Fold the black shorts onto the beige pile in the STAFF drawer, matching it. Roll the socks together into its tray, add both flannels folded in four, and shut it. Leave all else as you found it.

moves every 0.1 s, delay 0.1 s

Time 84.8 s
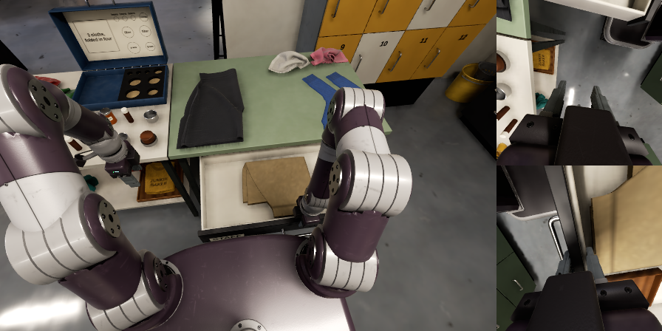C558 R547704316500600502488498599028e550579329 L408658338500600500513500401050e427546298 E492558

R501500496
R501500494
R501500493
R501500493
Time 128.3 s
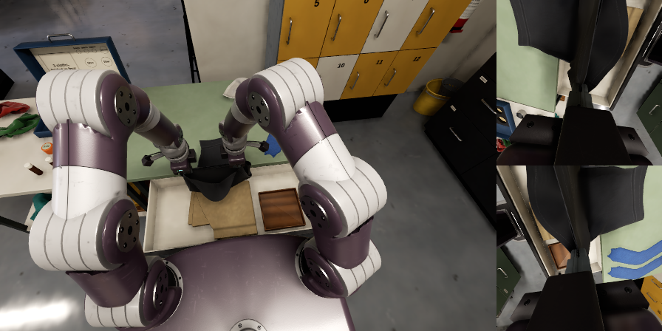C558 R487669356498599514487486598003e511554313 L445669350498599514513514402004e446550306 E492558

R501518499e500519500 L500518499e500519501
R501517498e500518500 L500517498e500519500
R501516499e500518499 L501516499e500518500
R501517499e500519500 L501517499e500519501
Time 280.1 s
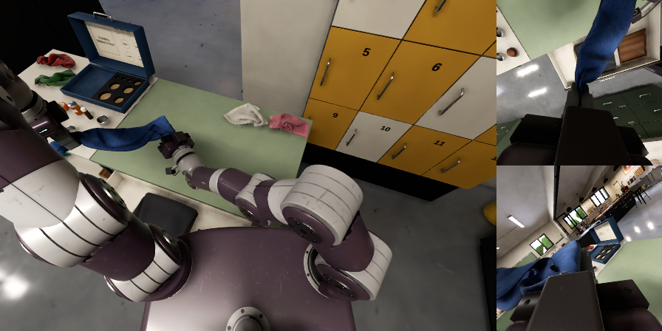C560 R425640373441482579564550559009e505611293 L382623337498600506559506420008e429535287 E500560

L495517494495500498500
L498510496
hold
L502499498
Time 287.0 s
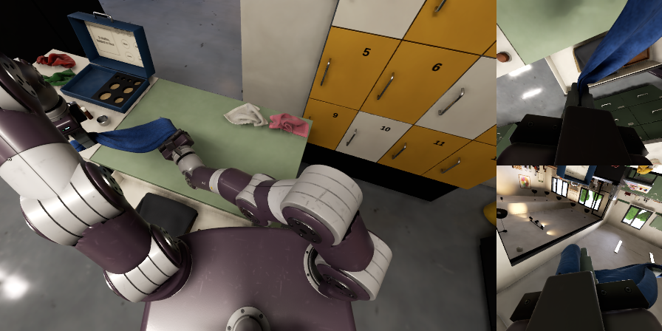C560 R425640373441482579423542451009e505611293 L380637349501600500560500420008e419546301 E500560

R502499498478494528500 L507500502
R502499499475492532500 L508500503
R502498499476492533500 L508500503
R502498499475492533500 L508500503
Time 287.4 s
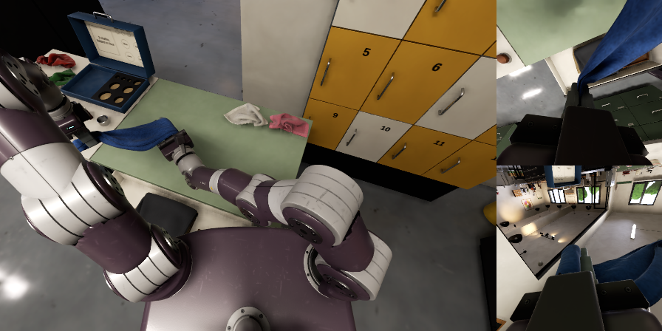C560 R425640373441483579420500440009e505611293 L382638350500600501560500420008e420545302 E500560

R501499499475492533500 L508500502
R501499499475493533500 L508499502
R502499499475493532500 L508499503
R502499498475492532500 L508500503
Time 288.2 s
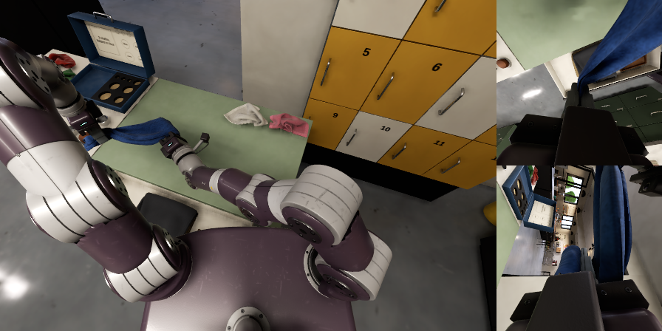C560 R425640373441482579487406469009e505611293 L388639353500600500560500420008e423545303 E500560

L502499500
R501499498499500501500
hold
hold
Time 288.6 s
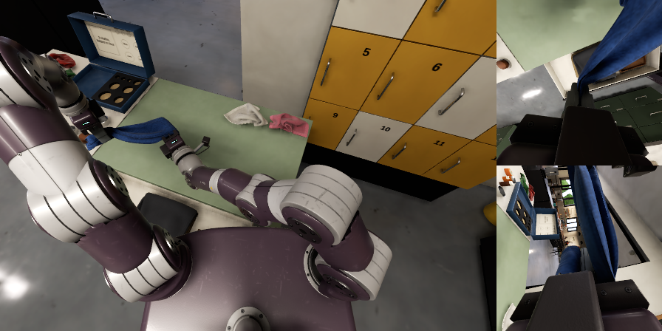C560 R425640373441482579504402481009e505611293 L389639354500600500560500420008e423545304 E500560

hold
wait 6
R502499499489496514500 L505499500
R502499499479493528500 L508500502
R502498499476492533500 L509500503
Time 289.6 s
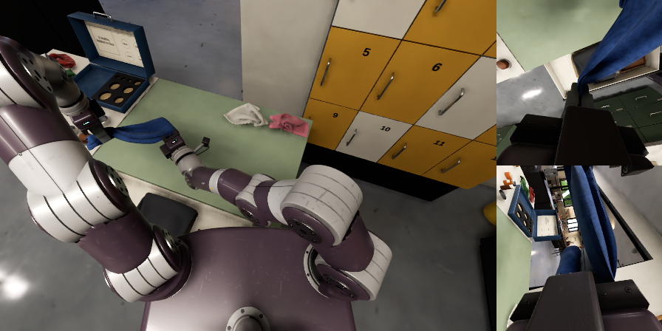C560 R425640373441483579512402488009e505611293 L390639354500600500560500420008e424545304 E500560

R502498499475492533500 L510500503
R502499499475492532500 L510500503
R501499499475493532500 L510500503
R501499499475493533500 L509500503
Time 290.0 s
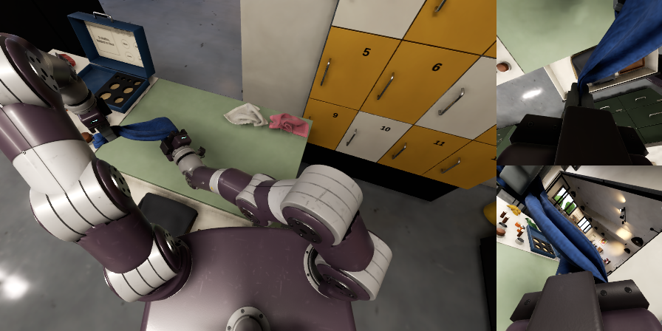C560 R425640373441482578557422526009e505611293 L394639356500600500560500420008e425545305 E500560

R502499498475492533500 L509500503
R502499498475492532500 L510500503
R502498499477493530500 L510500503
R501498499486495519500 L506499501
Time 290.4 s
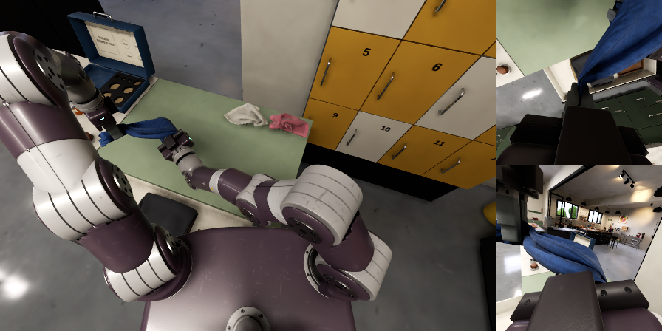C560 R425640373441483579580473554009e505611293 L397640358500600500560500420008e427545306 E500560

hold
hold
hold
hold
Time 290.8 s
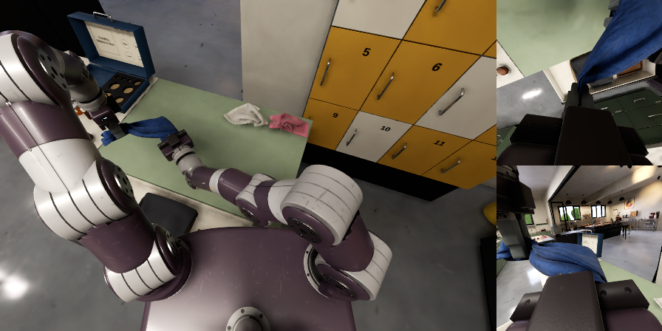C560 R425640373440482578580493559009e505611293 L399640359500600500560500420008e427545306 E500560

hold
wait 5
R501499500498500500500
R500501504495500497500
R498502509491500493500
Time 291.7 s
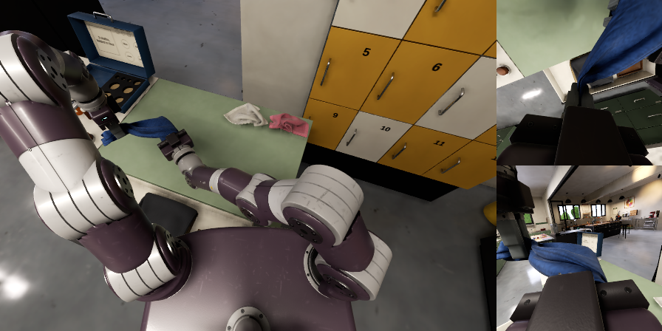C560 R425640373440485579580494559009e505610293 L399640359500600500560500420008e427545306 E500560

R497503511486499490500e503486502
R497504508482497488500e507483501
R498504502480495487500e507479501
R500501497480493487500e507478501
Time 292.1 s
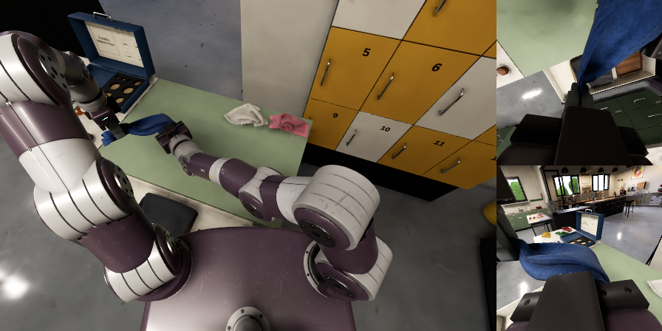C560 R423643377438512577577495563009e507605294 L399640359500600500560500420008e427546306 E500560

R501500491482492488500
R502498487485493491500
R502497488488494494500
R501497492493496496500
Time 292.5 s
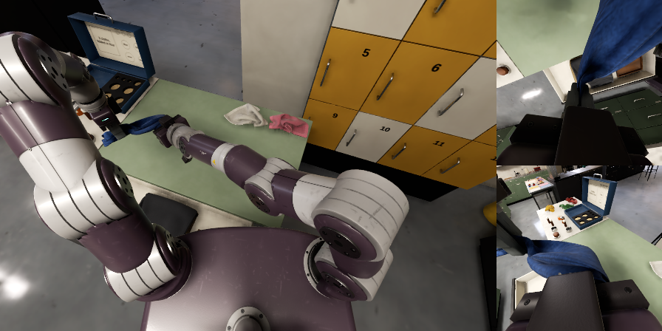C560 R423643374434540564570500572009e510596294 L398641359500600500560500420008e427546306 E500560

hold
hold
hold
hold
hold
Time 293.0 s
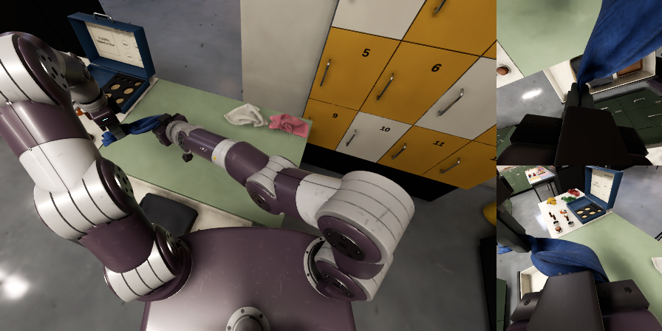C560 R423643373434544561568501573009e510595294 L398641359500600500560500420008e427546306 E500560

hold
R501498498
hold
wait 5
R501498499490506509500 L505500500501499499500
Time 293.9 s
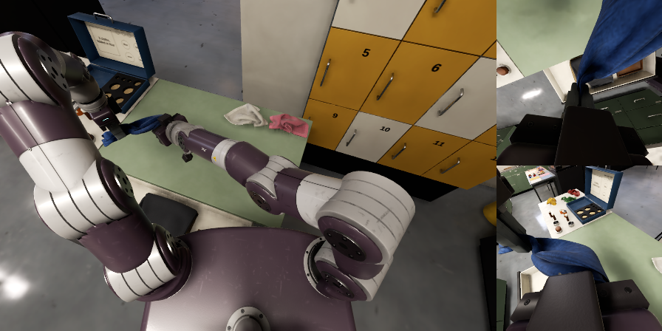C560 R423643373434544561568501573009e510594294 L398641359500600500560500420008e427546306 E500560

R501498499480512518500 L508502501501497498500
R501499498477514521500 L509502501502496497500
R501499499477515520500 L509502502502496497500
R501498499478515520500 L509501502502497498500
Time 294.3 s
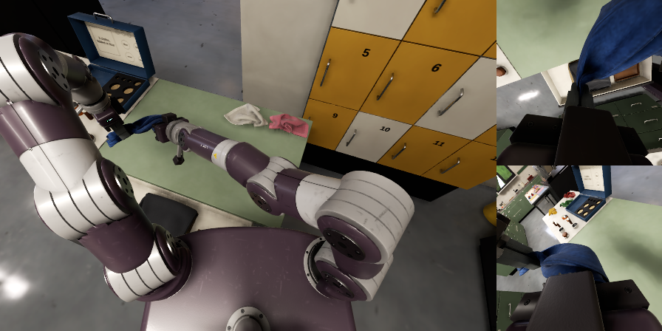C560 R423643373433544560575538555009e511595293 L401642359503600503563500423008e427546306 E500560

R501498498478514521500 L509502502503497498500
R502499498477514521500 L509502501503496497500
R502499499477515520500 L509502501502496497500
R501499499478515520500 L509502501502497498500
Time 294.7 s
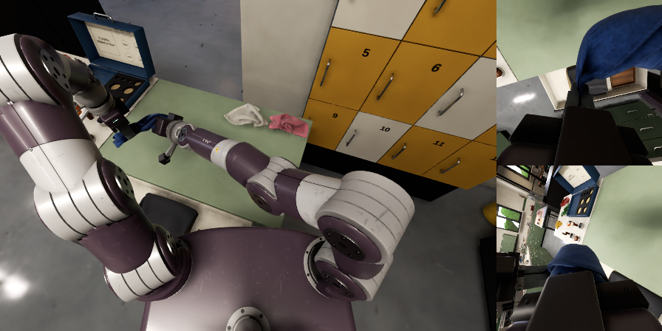C560 R423643373433544560565574518009e511595294 L405643361507600507567500426008e428545306 E500560

R501499499478515521500 L509502501502497498500
R501498499477515521500 L509502501502496497500
R502499499477514520500 L509501502502496497500
R502499499478514520500 L509501502502496498500
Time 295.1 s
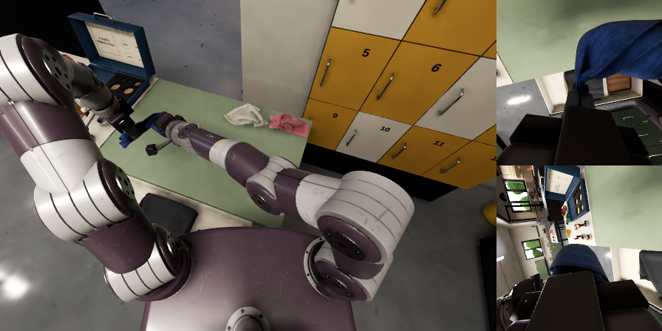C560 R423643373433544560538589477009e510595294 L408645362510599510571500430008e428545306 E500560

R501498499479514519500 L508501501502497498500
R501499498487509512500 L506501500502498498500
R501498498496503505500 L503500499
hold
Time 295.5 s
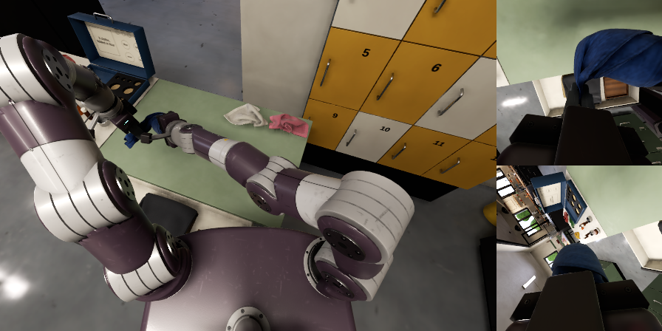C560 R423643372433544560513587452009e510595294 L411646363512598513574500432008e429545306 E500560

hold
hold
hold
hold
L502499499
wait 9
R501499499495503504500 L502500501504500497500
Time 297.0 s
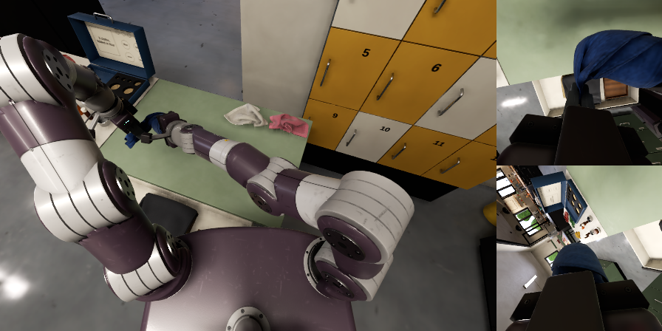C560 R423643372433543560513587452009e511595293 L411646363513598513574500432008e429545306 E500560

R501499499491506508500 L502500503508500493500
R502499499490507509500 L501500503510500491500
R501499499489507510500 L502500503510500491500
R501499499484510515500 L502500502506500495500
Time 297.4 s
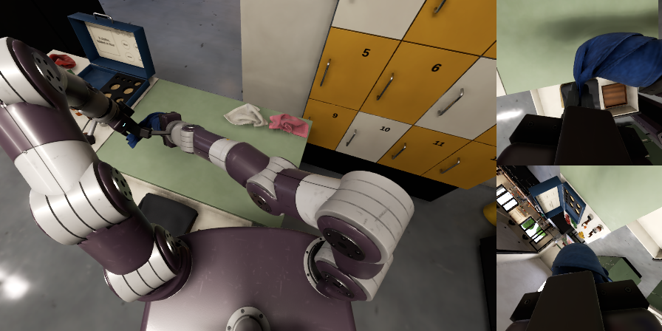C560 R423643373433544560499580441009e511595293 L412646364523594524574499432008e426546305 E500560

R502499499478514519500 L503499501
R502498499476516521500 L504499501
R502498499476516522500 L504499500
R502499498476516522500 L503499499
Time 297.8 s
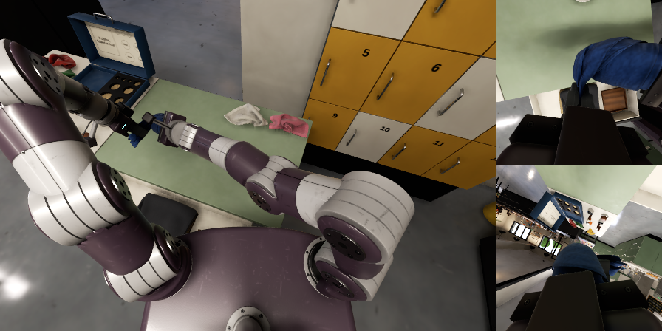C560 R423643373434544560464552423009e510595294 L413646365526593527573500432008e425546304 E500560

R501498498478514522500 L503499499
R500497499491508518500e501503500 L503498497498499502500
R501495501504503514500e501504500 L504496494496499504500e503499500
R501494501510501513500e500505501 L505495494495500504500
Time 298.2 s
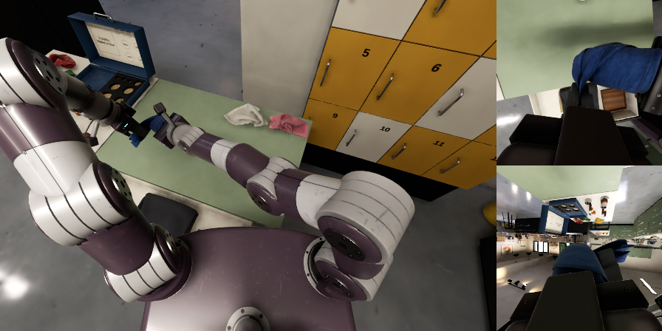C560 R423643372431538562442521422009e511595293 L414646365524594526574500433008e426546304 E500560

R501493501511501514500e497506502 L505495493495500505500e502498502
R501494500511501514500e496508504 L504497493495500505500e507498498
R501494500511500513500e495511505 L504497493494500505500e507500499
R500493500512500513500e493512506 L504495492494500505500e507498499
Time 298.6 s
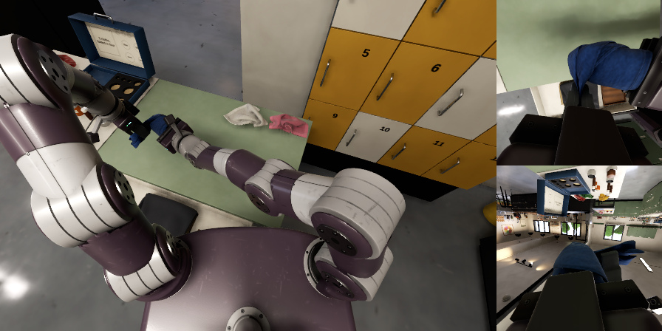C560 R422641373427513566437522426009e510597294 L415644363517597519574500433008e429544304 E500560

R500493500511500513500e492512507 L505496493495500504500e506497499
R501496499507501508500 L504498494496500502500e504499501
R501496500 Le500500501
hold
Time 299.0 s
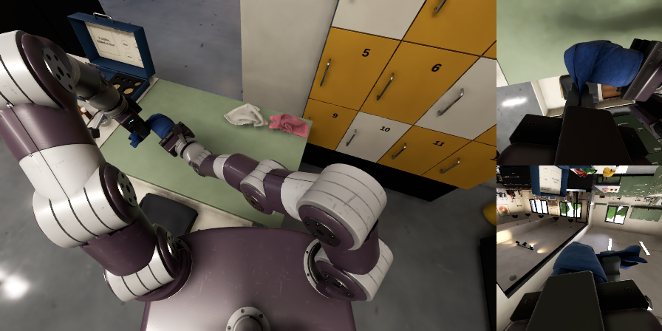C560 R423640373426495567434523429009e508602296 L416643361512598514574500433008e432543303 E500560

R500497500500500501500
hold
hold
hold
hold
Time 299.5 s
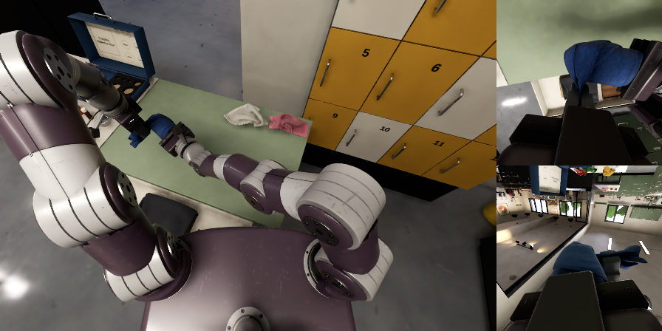C560 R423640373426495567434523428009e508602296 L416643362512598513574500433008e432543303 E500560

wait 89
R501495500503501504500 L507496494496500503500
R501494500506501508500e492507507 L512491490492500506500e506498499
R501494500508500510500e489508509 L514489488490500507500e514496499
R500495501508500509500e490511509 L514490488491500507500e512496499
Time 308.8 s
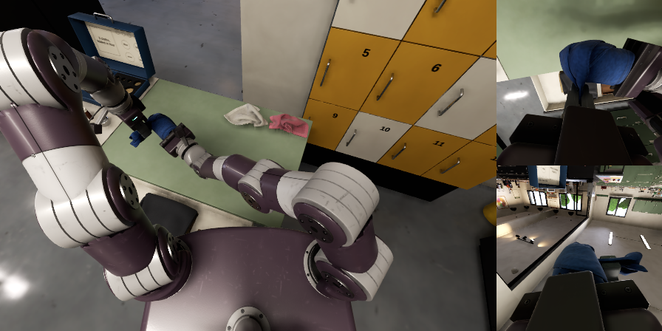C560 R423639372426486566432522430009e507604297 L418640360506600507574500433008e435542303 E500560

R499495501507501508500e491513507 L512496489494501504500e508498500
R499495501506501507500e492513506 L509503490e503499500
R499495500506501507500e492512506 L507506491
R499495500505501507500 L507507490
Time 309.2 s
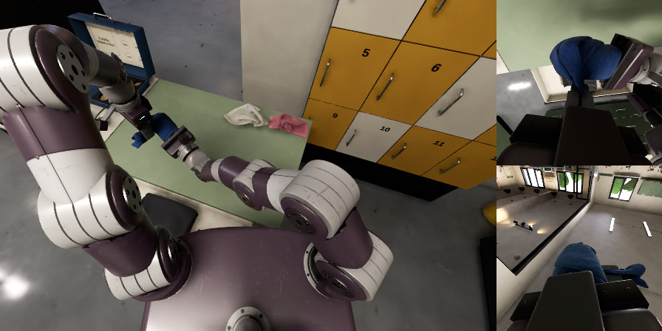C560 R423638372429470564430522432009e503609300 L421639357500600502574501433008e438540301 E500560

R499495500503500505500
hold
hold
L503501496
hold
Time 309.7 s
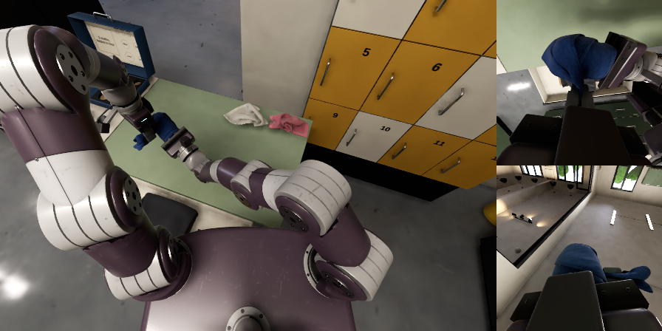C560 R423637372430464562429521433009e502611302 L422639355500600501574501433008e439540301 E500560

hold
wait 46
R499496501511507490500 L501501495
R499496501523513480500 L500500494
R499497500526514477500 L500499494
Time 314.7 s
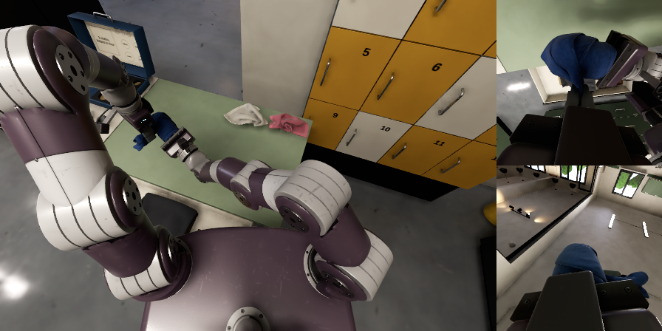C560 R423636372431464563428537441009e502611302 L422640355500600501574501433008e439540300 E500560

R500497500526514476500 L500498494
R500497500527514476500 L500498494
R500498500527514476500 L500498494
R500499500527514476500 L499498495
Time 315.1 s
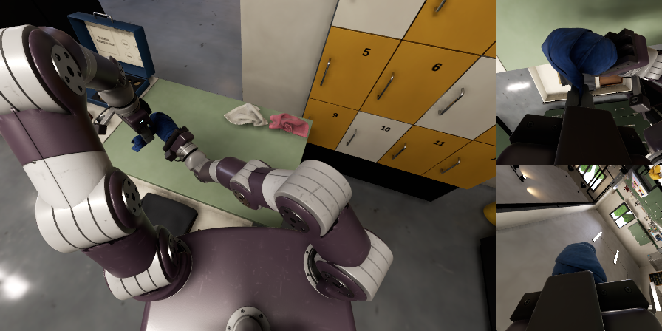C560 R423636372431464563441578479009e502611302 L421639354500600501574500433008e439539300 E500560

R500499500527514476500 L499498495
R500499500527515475500 L499497495
R500498499526514477500 L500497495
R500498498516508486500
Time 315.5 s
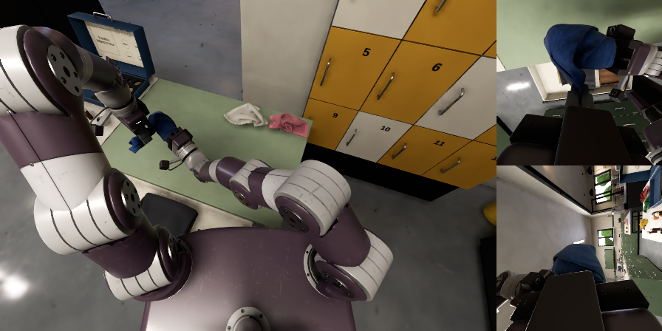C560 R423636373431464563474593525009e501611302 L420638352501600501574500433008e438539298 E500560

hold
L501499498
hold
L501499498500500500510
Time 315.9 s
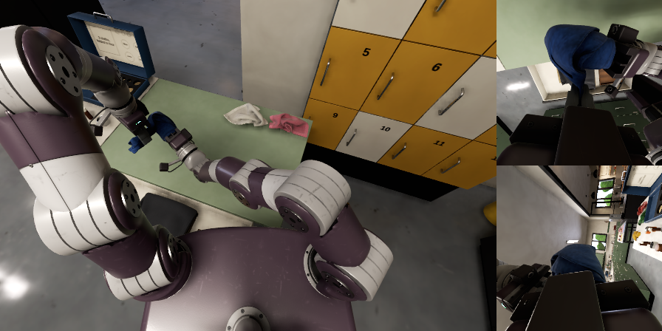C560 R423636373431464563482592534009e501611302 L420638352501600500574500433008e438539298 E500560

L501500499
L501500499500500500518
L501501499
R501499499 L500500498
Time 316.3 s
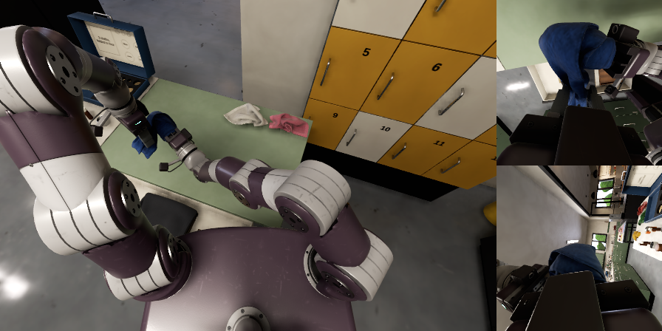C560 R423636373431464563482592534009e501611302 L420639352501600500574500433036e438539298 E500560

R501499499501500499500 L496491497
L492481495500500501504
L490477494
R501498498500500500500 L488478493500500500505
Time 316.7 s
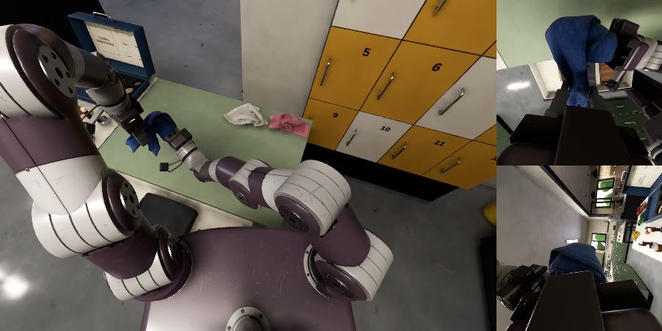C560 R423636373431464563483592534009e501611302 L417634351500600500574500433040e438538296 E500560

L481485491
L472493489500500500505
L468497487
L468497487500500501505
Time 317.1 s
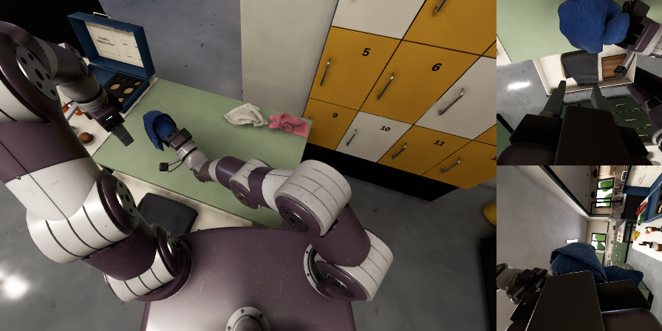C560 R423636373431464563483592534009e501611302 L407629347501600501574500433050e435536293 E500560

R502499499 L468497487
L469497487500500501505e485501500
L475497489e487500501
L482499491e490499502
